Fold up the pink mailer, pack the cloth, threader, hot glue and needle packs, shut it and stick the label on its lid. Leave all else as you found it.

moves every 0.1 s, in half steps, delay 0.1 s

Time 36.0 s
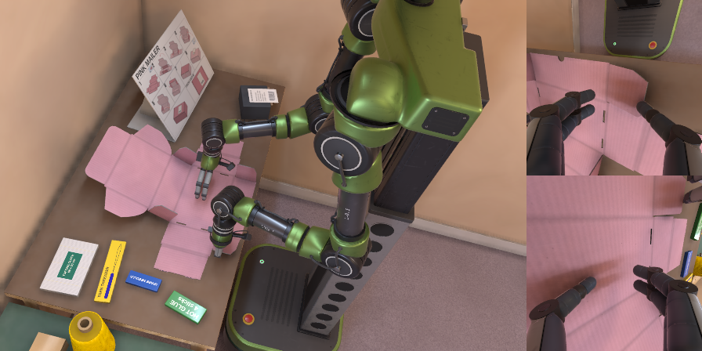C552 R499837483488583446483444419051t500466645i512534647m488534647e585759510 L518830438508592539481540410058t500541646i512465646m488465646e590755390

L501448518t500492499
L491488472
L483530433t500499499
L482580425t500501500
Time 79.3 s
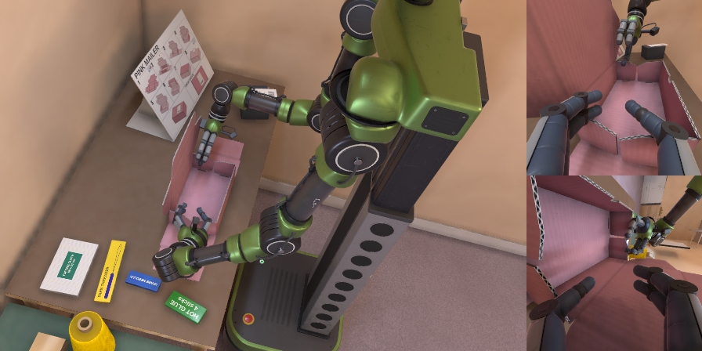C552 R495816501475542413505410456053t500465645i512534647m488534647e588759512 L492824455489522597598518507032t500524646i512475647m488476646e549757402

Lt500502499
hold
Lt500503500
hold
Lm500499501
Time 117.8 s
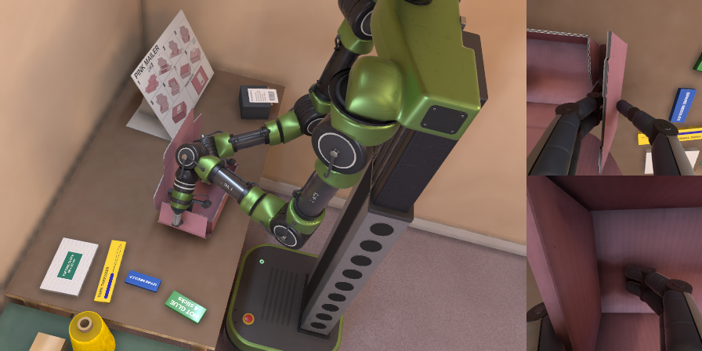C552 R503841505500600503477503403048t500458645i512524644m488522644e577758507 L485818443500600501471501404003t500511644i512492645m488492646e560758408

L486446453536500490500t500523501i500476501m500476500
L488448459534500490500t500527501i500473501m500473500
L491470470532500490500t500528500i500472500m500472500
L493498482531500488500t500528500i500471500m500472500
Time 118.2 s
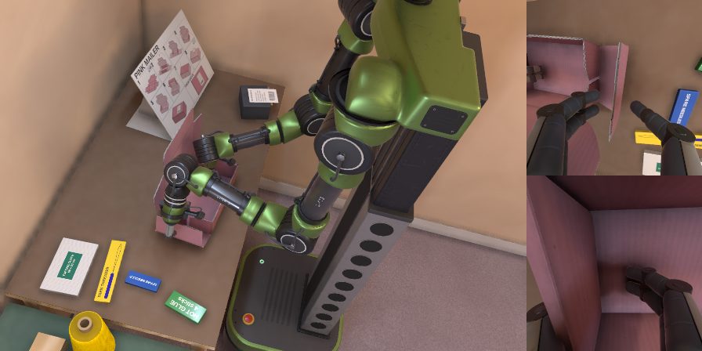C552 R503841505500600503477503403048t500458645i512524644m488522644e577758507 L483812435506598520472521407042t500531645i512472647m488472647e563759405

L494518490535502486500t500521500i500476500m500477500
L494526492541500486500m500486499
L494530492545500486500
L494532492545500486500
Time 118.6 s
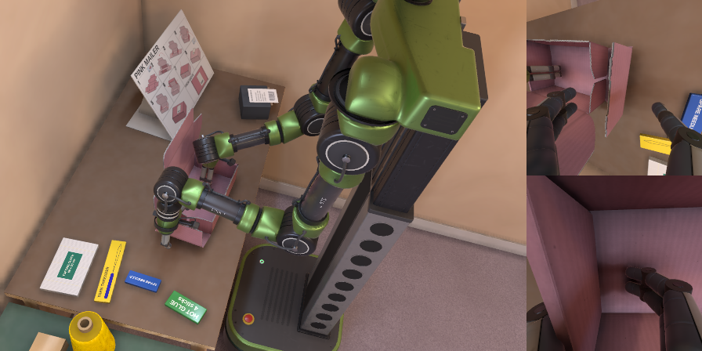C552 R503841505500600503477503403048t500458645i512524644m488522644e577758507 L482812433514590541474543414109t500564646i512438647m488438647e562759404

L496532490545500486500
L496530490545500486500
L498530492545500486500
L500530494547498486500
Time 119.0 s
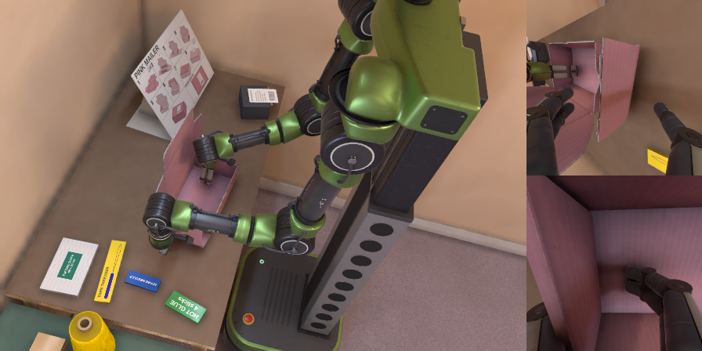C552 R503841505500600503477503403048t500458645i512524644m488522644e577758507 L481817432521576562478565428112t500565646i512436647m488436646e559758404

L502532496547498488500
L504528498545498488500
L504528500542498490500
L504524500536498490500
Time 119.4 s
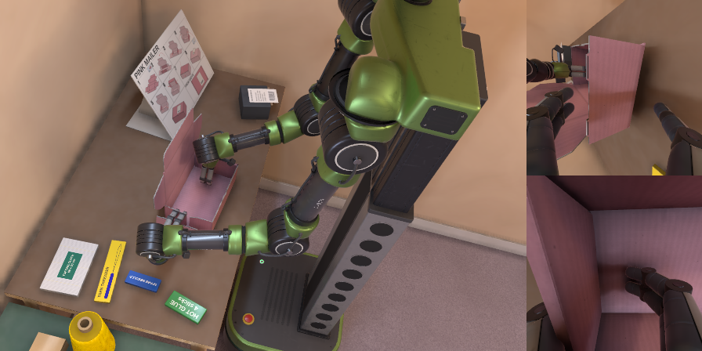C552 R503841505500600503477503403048t500458645i512524644m488522644e577758507 L481821432525555579484583447112t500565646i512436647m488436646e554758402

L504520500528498493500
L504512500518500495500
L504506502510500498500
hold
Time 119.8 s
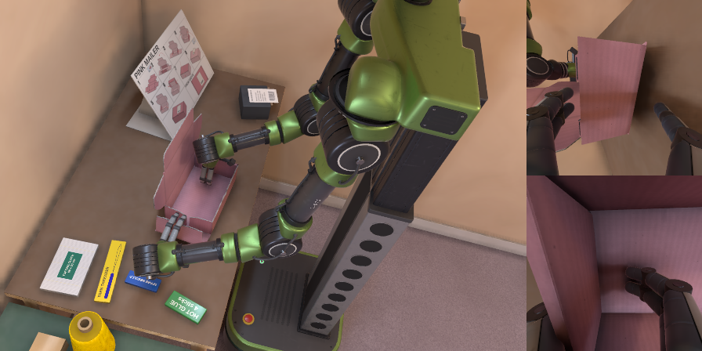C552 R503841505500600503477503403048t500458645i512524644m488522644e577758507 L482824432527539588489592462112t500565646i512436647m488436646e549757400

hold
L500500500
hold
L500500502
L507504516
L512504531
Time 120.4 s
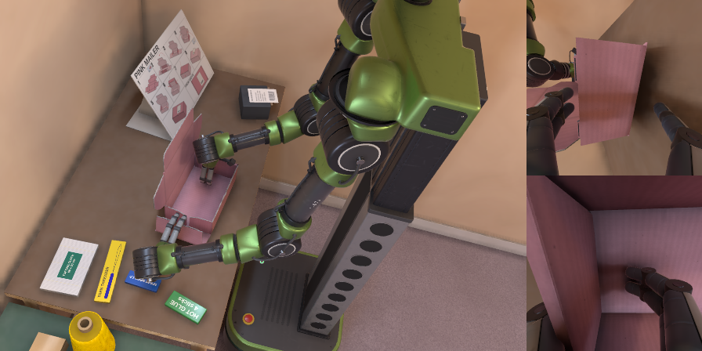C552 R503841505500600503477503403048t500458645i512524644m488522644e577758507 L482824432527538589489593464112t500565646i512436647m488436646e549757400

L516502541508500498500
L516496543516500495500
L512486531526500493500
L507476522530500491500
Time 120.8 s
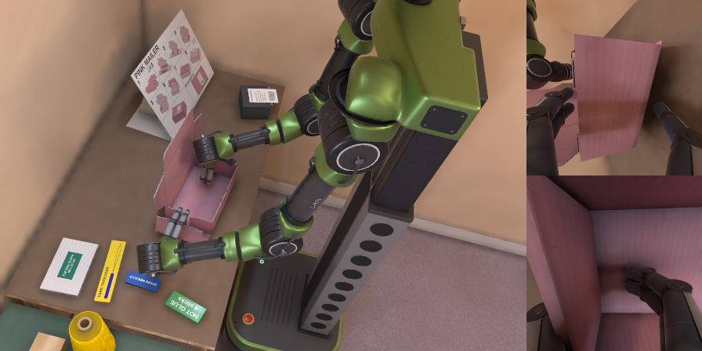C552 R503841505500600503477503403048t500458645i512524644m488522644e577758507 L484825438527535590490594467112t500565646i512436647m488436646e550757401

L503466514534500490500
L505460512534500490500
L507458522526500493500
L512458531
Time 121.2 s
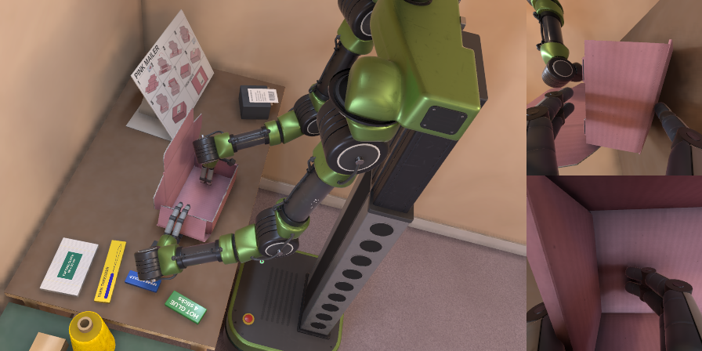C552 R503841505500600503477503403048t500458645i512524644m488522644e577758507 L485819441529515594495599485113t500566646i512436647m488436646e547756400

L514464539
L512472539t500497500
L509482528
Lt500496500
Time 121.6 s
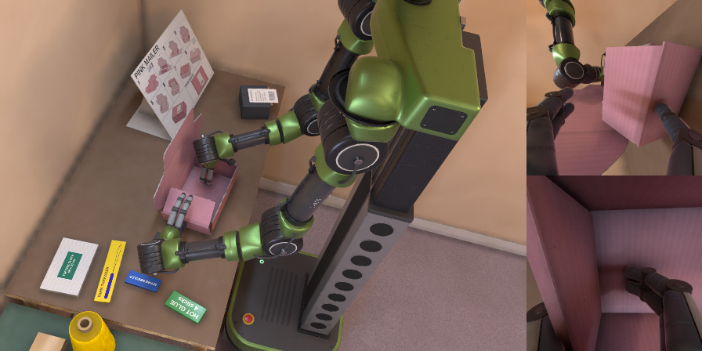C552 R503841505500600503477503403048t500458645i512524644m488522644e577758507 L486814446529512595496599489115t500568645i512436647m488436646e550757401

L502496506t500496500
hold
Lt500496501
hold
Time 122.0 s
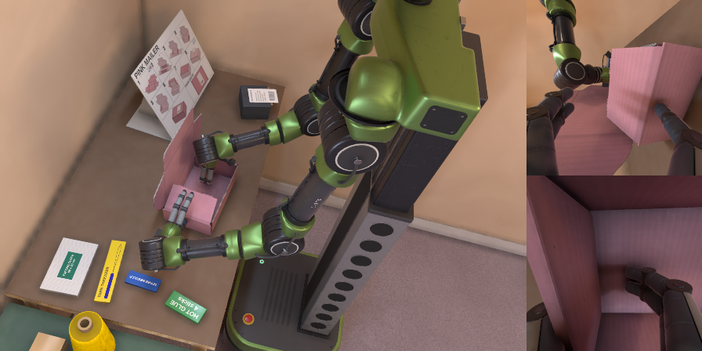C552 R503841505500600503477503403048t500458645i512524644m488522644e577758507 L487813448529511595497599489113t500566644i512436647m488436646e551757402

L502504506t500492501i500504499m500506500
L505510512t500493501
L505512516i500504500
Lt500496501
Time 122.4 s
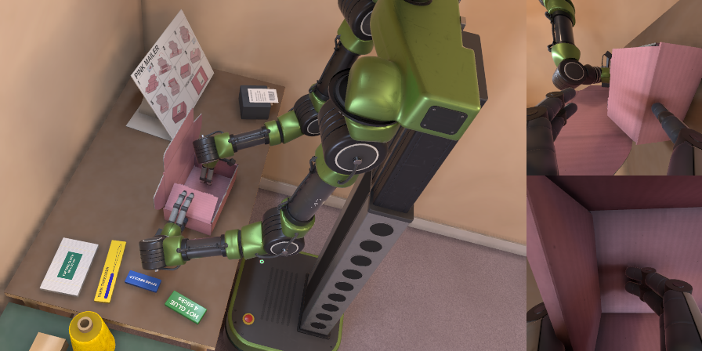C552 R503841505500600503477503403048t500458645i512524644m488522644e577758507 L487814449529511595497599489104t500561645i512440646m488441646e551757402

Lt500491501i500506501m500506501
Lt500499500i500502500m500501500
hold
Lt500502500
L502500502
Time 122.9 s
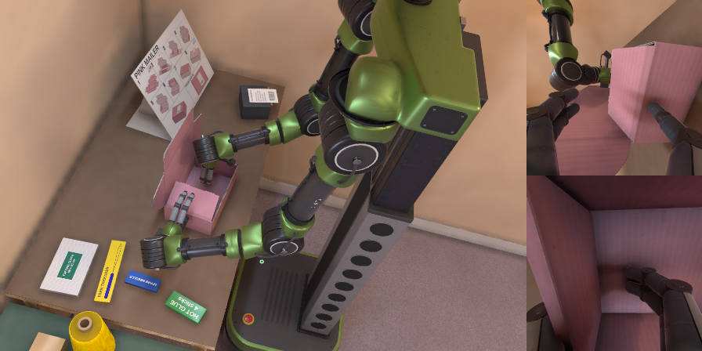C552 R503841505500600503477503403048t500458645i512524644m488522644e577758507 L488814450529511595497599489098t500558645i512443647m488443646e551757402

hold
L502502502t500496500i500504500m500505500
L500510500t500488500i500511500m500513500
L500520498t500488500i500512500
L500528500496500500500t500487500i500511500m500512500
L502530504488500503500t500487500i500512500m500512500
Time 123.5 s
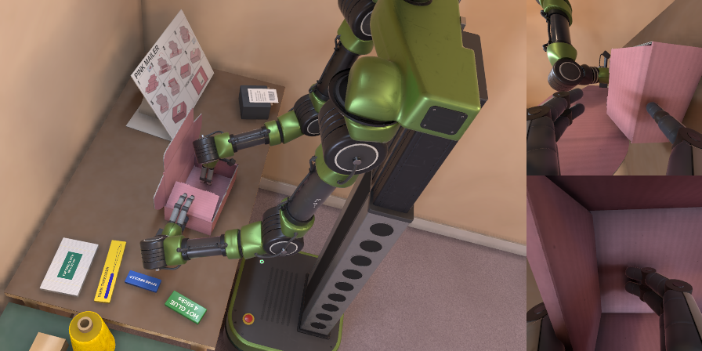C552 R503841505500600503477503403048t500458645i512524644m488522644e577758507 L488815450529512595496599489087t500554645i512449647m488451646e551757402

L504526510476500507500t500487500i500512500m500512500
L507522516465500512500t500488500i500512500m500512500
L507518520459500514500t500488501i500512500m500512500
L509514522455500514500t500489501i500512500m500512500
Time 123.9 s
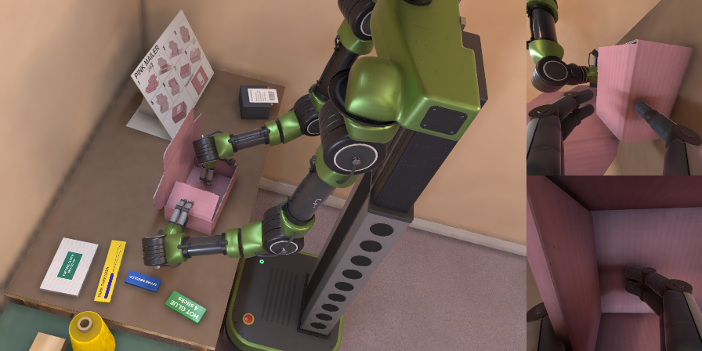C552 R503841505500600503477503403048t500458645i512524644m488522644e577758507 L488820450529522593494597479053t500536645i512465647m488466646e552757403

L509516524455500514500t500489501i500513500m500512500
L509518526453500514500t500488500i500513500m500512500
L509522528455500514500t500489500i500506500m500505500
L511524529455500514500t500496500i500506500m500505500
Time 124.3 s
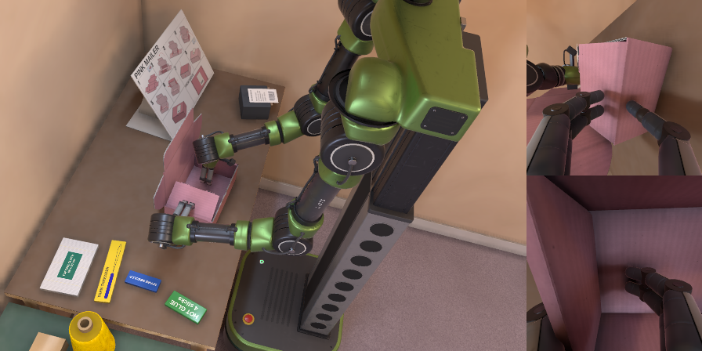C552 R503841505500600503477503403048t500458645i512523644m488521644e577758507 L488823451526548584486587454027t500524645i512480647m488481647e559758404

L511526529457500516500t500497499i500504498m500504498
L510528532459500518500i500505498
L509530528463500520500t500498500
L507530526467498520500m500502500
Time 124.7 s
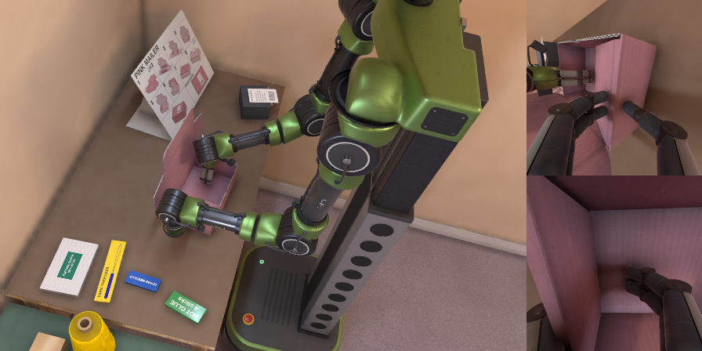C552 R503841505500600503477503403048t500457645i512523644m488521644e577758507 L488825453521568570480573435019t500520644i512484646m488484646e562758404

L505532522473498519500
L505534520479498517500
L503530516487500515500
L503528514492500510500
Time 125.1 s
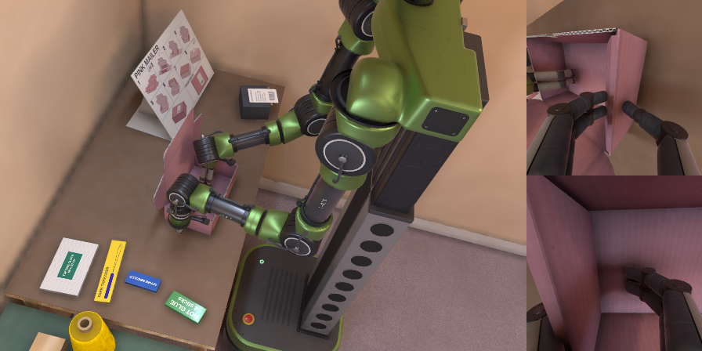C552 R503841505500600503477503403048t500457645i512523644m488521644e577758507 L488828454511583554472555421019t500519643i512483646m488484646e565759404

L501528512496500510500
L500528510498500510500
L498526506500500510500
L498524504502500508500
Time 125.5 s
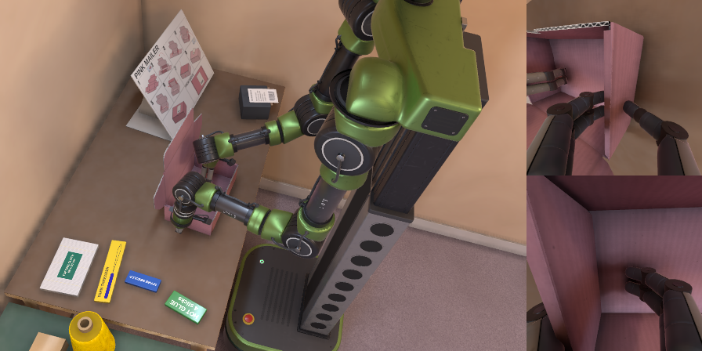C552 R503841505500600503477503403048t500457645i512523644m488521644e577758507 L488831454505586551469549419020t500520644i512483646m488484646e567759404

L496522502504500508500
L496520500504500508500t500495500i500505499m500504499
L496520498504500510500
L496520498t500495499i500507498m500506498
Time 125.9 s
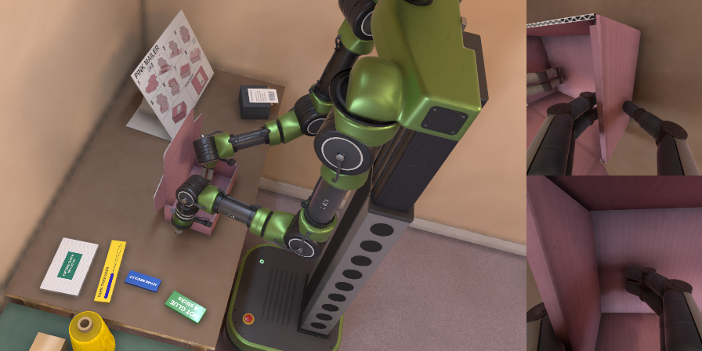C552 R503841505500600503477503403048t500458645i512523644m488522644e577758507 L487833454501586551467549419019t500520644i512483646m488484646e568759403

L496520498502500506500i500509497m500508497
L494522496t500496499i500511496m500510497
L494522494t500495499i500511497m500510497
hold
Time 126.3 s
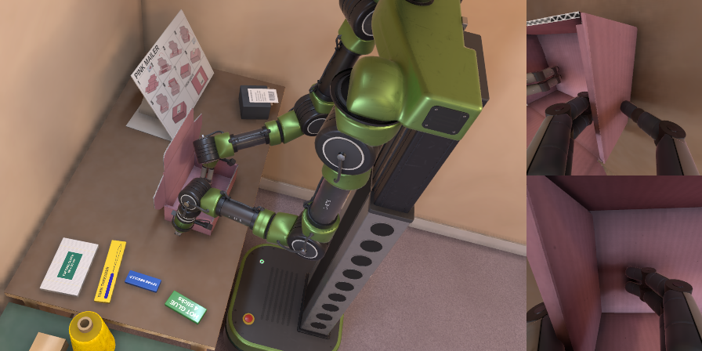C552 R503841505500600503477503403048t500458645i512524644m488522644e577758507 L487834454497585553465549420019t500516643i512480647m488481646e570759402

L496520494t500495499i500514497m500512497
hold
Lt500494498i500516495m500515495
hold
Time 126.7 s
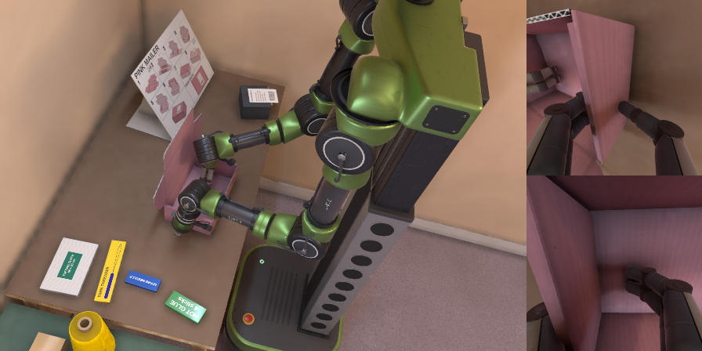C552 R503841505500600503477503403048t500458645i512524644m488522644e577758507 L487835453497585553465549420018t500513642i512478648m488479647e570759402

Lt500494498i500518494m500517495
hold
Lt500493498i500520494m500518495
L498520496t500492497m500519494
L498526496498500500500t500491497i500521493
L498534496m500520494
L498540496t500490497i500522493m500521493
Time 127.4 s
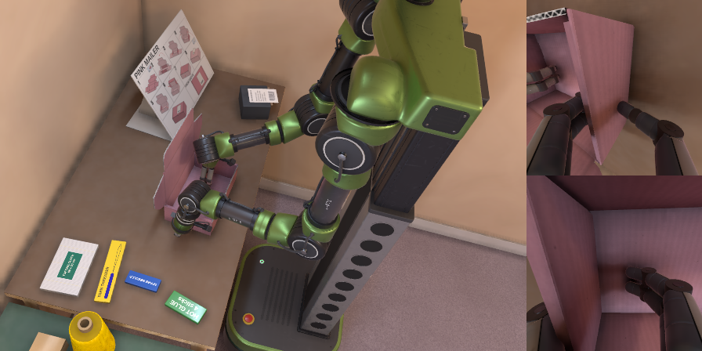C552 R503841505500600503477503403048t500458645i512524644m488522644e577758507 L486835453497584554465549421017t500512641i512477647m488478647e570759402

L498546496t500491497
L498548498t500493498
L500548498
L500548500
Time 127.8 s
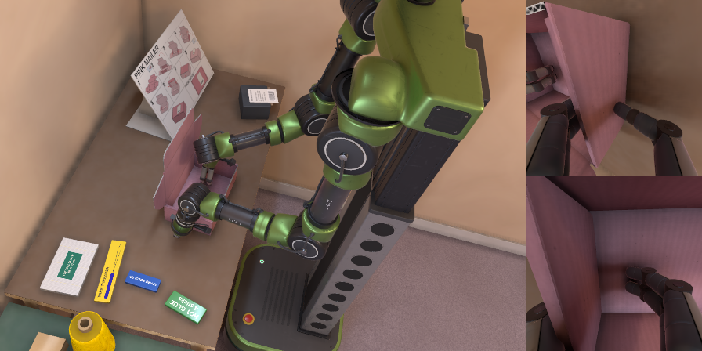C552 R503841505500600503477503403048t500458645i512524644m488522644e576758507 L486837453496584554464550421017t500508638i512473648m488474647e569759402

L502546500
Lt500497501
hold
L504540500
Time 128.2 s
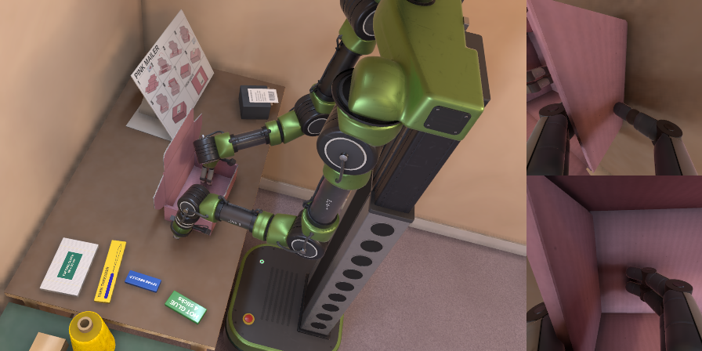C552 R503841505500600503477503403048t500458645i512524644m488522644e576758507 L486838453496584555464550421019t500507637i512471648m488472648e569759403

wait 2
R504520496 L504530500t500499502i500526492m500525493
R504522496 L504520500t500503504i500523494m500522495
L504512500t500505505i500521495m500520496
L504504500t500506505i500519496m500518496
Lt500506504i500517496m500516496
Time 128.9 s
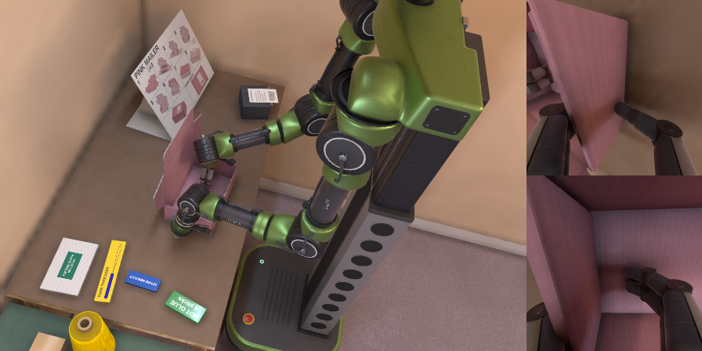C552 R503841505500600502477502403048t500458645i512524644m488522644e577758507 L486838453497584554464549421020t500509639i512472648m488473648e569759403

L502506498t500505503m500514497
Li500512498m500510498
Li500510498
Lm500508498
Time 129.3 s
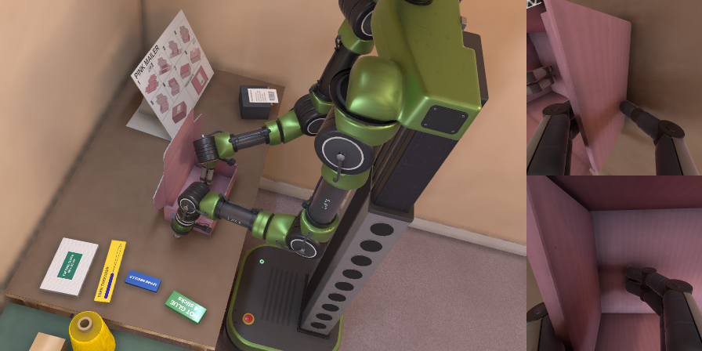C552 R503841505500600502477502403048t500458645i512524644m488522644e577758507 L486838453497585553465549420023t500516643i512476648m488477648e569759403

R504522498 Li500509498
hold
Lm500507498
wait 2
L504504492t500495498i500511497m500510498
L506504490t500488494i500515495m500514496
L508510490t500485493i500519494m500517495
L506518490
Rt500502500i500508503 L506524492m500517495
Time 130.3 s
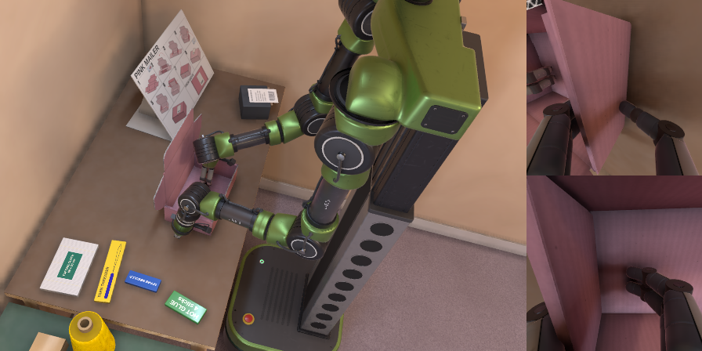C552 R503841505500600502478502403049t500458645i512524644m488523644e577758507 L486838453497585553465549420021t500515642i512476648m488478648e569759402

Ri500507503 L506530492
L506532492498502498500t500491497i500522493m500521493
L506534492
Ri500508503 L506534494
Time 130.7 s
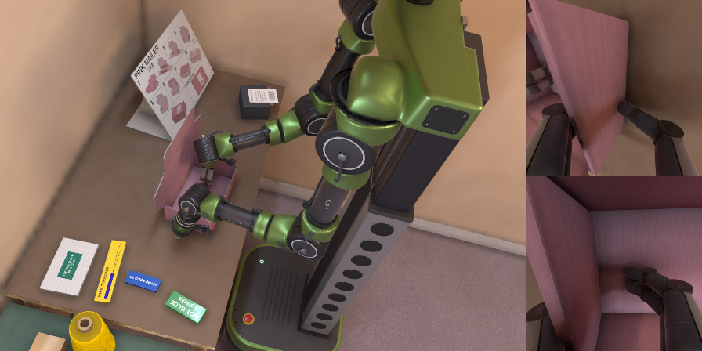C552 R503841505500600502478502403048t500458645i512524644m488523644e577758507 L486839453496584554464549421020t500512641i512475648m488476648e569759402

L506534494
L508534494
hold
Rt500501500
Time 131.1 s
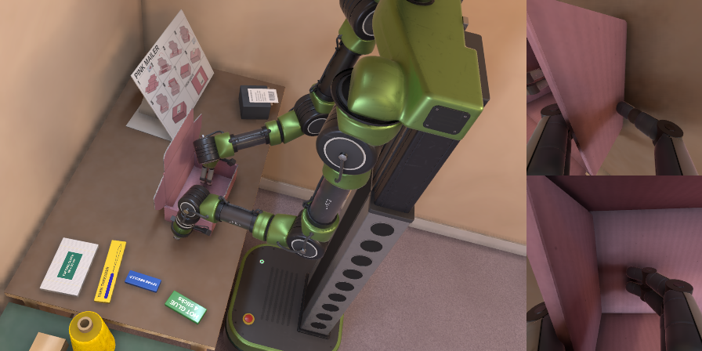C552 R503841505500600502477502403048t500458645i512524644m488523644e577758507 L486839453497584555464550421020t500511640i512473648m488475648e569759403

hold
hold
L508536496
L508540496
L508542496
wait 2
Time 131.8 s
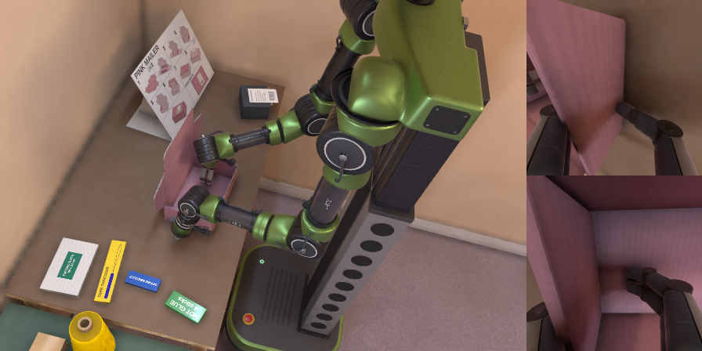C552 R503841505500600502477502403048t500458645i512524644m488523644e577758507 L486840453496584555464550421020t500509639i512472648m488474648e569759403

hold
L508530496t500498501i500524494m500523494
L510520496t500501503i500522495m500520495
L508512496t500503503i500520495m500518495
L508506496t500505503i500518496m500516496
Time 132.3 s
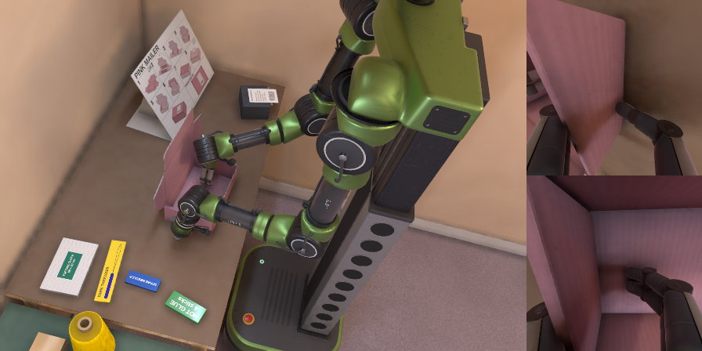C552 R503841505500600502477502403048t500458645i512524644m488523644e577758507 L486840453497584554464549421020t500510639i512472648m488474648e569759403

L508504496t500505503i500517496m500515496
Lt500504503i500515497m500513497
Li500512497m500511498
Lt500502501m500510498
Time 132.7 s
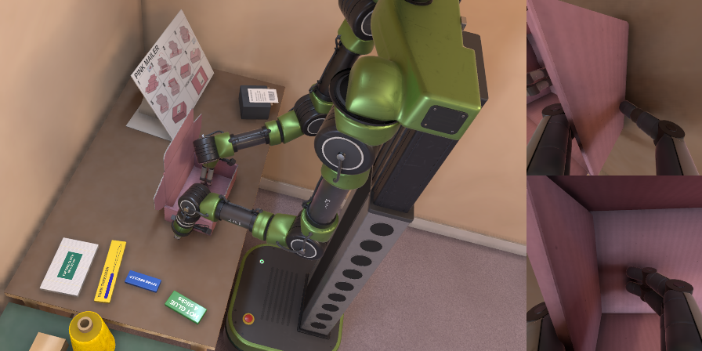C552 R503841505500600502478502403048t500458645i512524644m488523644e577758507 L486839453497585553464549420023t500516643i512475648m488476648e569759402

Rt500502500 Lm500509498
Li500510498
hold
Rt500501500
Lm500508498
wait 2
L504500490t500493497i500513496m500512497
L504494490t500484493i500520494m500518494
L504500490t500479489i500525491m500523492
L502508492
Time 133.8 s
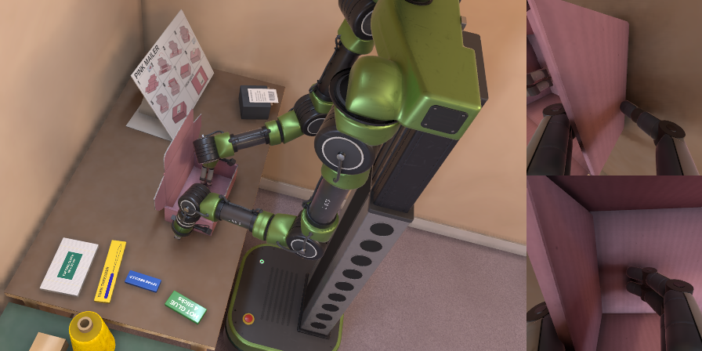C552 R503841505500600502478502403048t500459645i512525644m488523644e577758507 L487839453497585553464549420023t500516643i512475648m488477648e569759402

Rt500501500 L500516494500500500500
L500520496
L500524496m500522492
L502526496i500525491m500523492
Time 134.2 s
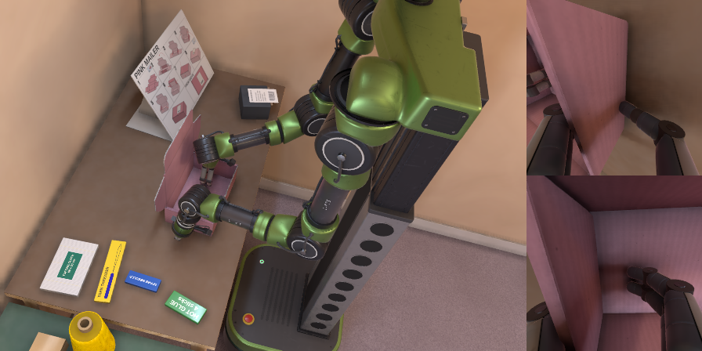C552 R503841504500600502478502403049t500459645i512525644m488524644e577758507 L487839452497585553464549420021t500514642i512476648m488478648e569759402

L502528496t500485494i500528490m500526490
L502528496
hold
L502528496
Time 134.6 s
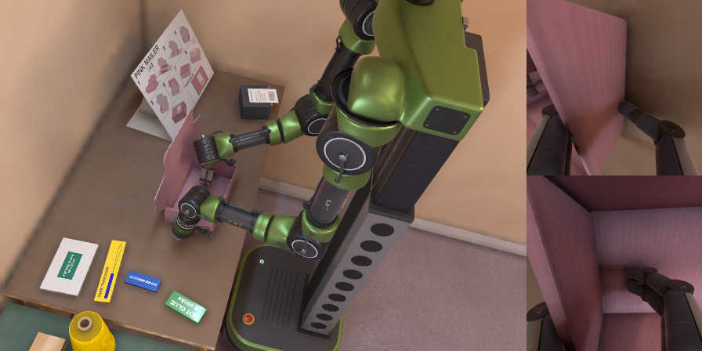C552 R503841504500600502478502403049t500459645i512525644m488524644e577758507 L487840452497584554464550421021t500513641i512475648m488477647e569759402

hold
hold
L502534496
L502538498
L502540498
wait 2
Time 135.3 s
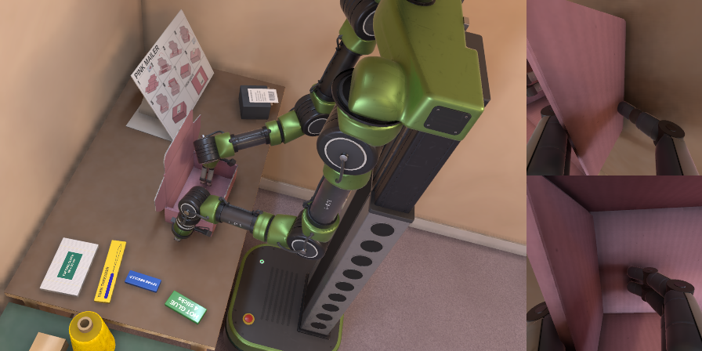C552 R503841504500600502477502403049t500459645i512526644m488524644e577758507 L487840452497584554464550421021t500512640i512474648m488476647e569759403

hold
L504528498t500489497i500527492m500525492
L504520498t500495500i500523494m500521494
R504524500 L502510498t500498501i500520495m500518495
L502504498t500500502i500518496m500516496
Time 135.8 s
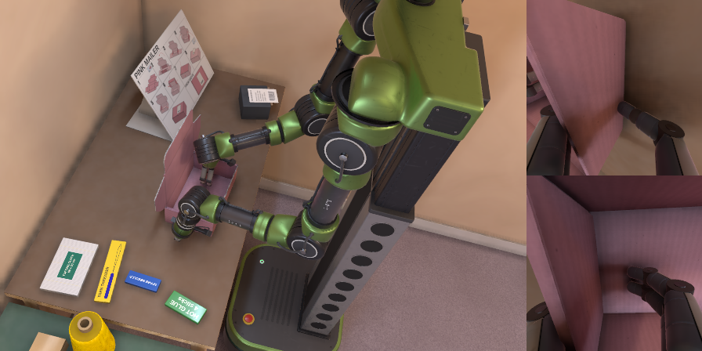C552 R503841504500600502477502403049t500459645i512526644m488524644e577758507 L487840452497584554465549420021t500512640i512474648m488475648e569759403

L502504498t500501502i500516497m500514497
Lt500501502i500515497m500513497
Lt500502501i500513496m500511497
Li500512497m500510497
Lt500502501i500511497
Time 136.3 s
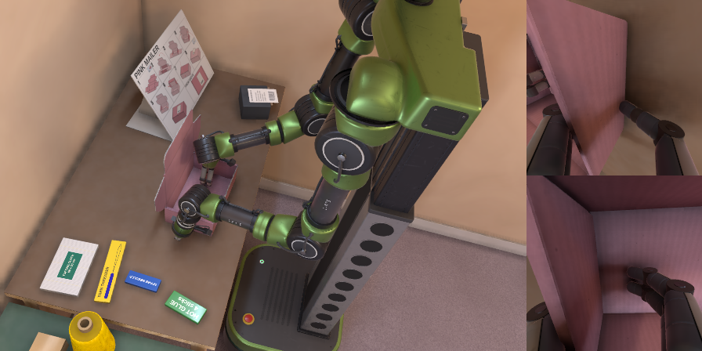C552 R503842504500600502478502403049t500459645i512525644m488524644e577758507 L487839452497585553465549420023t500516643i512475648m488477648e569759402

Lm500509498
hold
Lm500508498
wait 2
L504498492498498500500t500496499i500512497m500510497
L505490488498496500500t500491497i500515496m500514496
L505496488t500490496i500516495m500515496
L504506490t500490496i500516495
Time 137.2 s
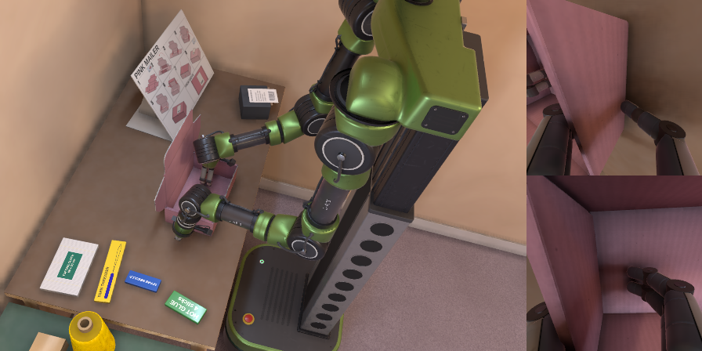C552 R503842504500600501478501403049t500459645i512525644m488524644e577758507 L487839452497585553465549420024t500517643i512476648m488477648e570759402

L502514492m500513496
Rt500501500i500505503m500505503 L500520492
Rt500503500i500504503m500503503 L502522494
L502524494500500498500
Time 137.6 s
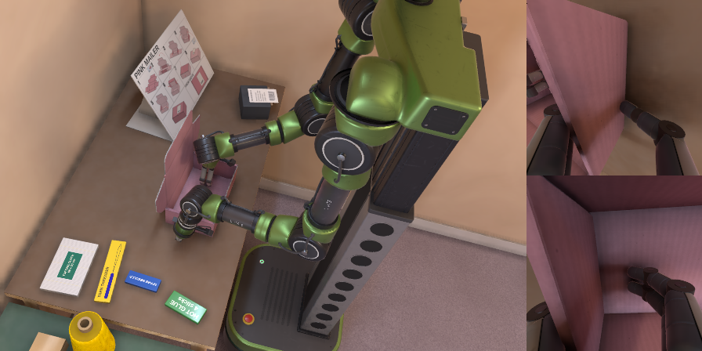C552 R503842504500600501478501403049t500460645i512526644m488525644e577758507 L487839452496585553466549420022t500515642i512476648m488478648e570759402

L502526494t500494499i500518495m500517495
L502526494
Rt500501500m500504503
L502526494
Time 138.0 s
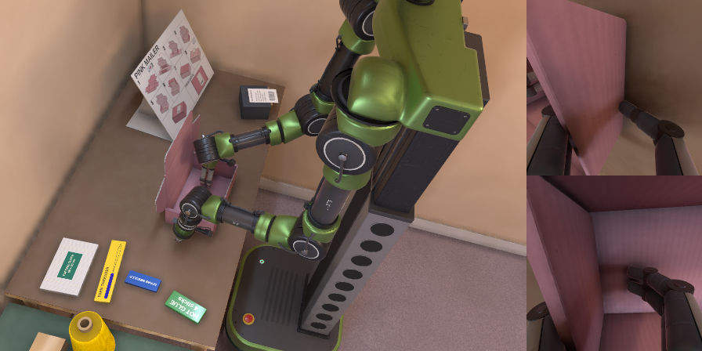C552 R503841504500600501478501403048t500461645i512526644m488525644e577758507 L487840452496584554466549420021t500514642i512475648m488477648e570759402

hold
hold
Ri500505503 L502534496
L504540496
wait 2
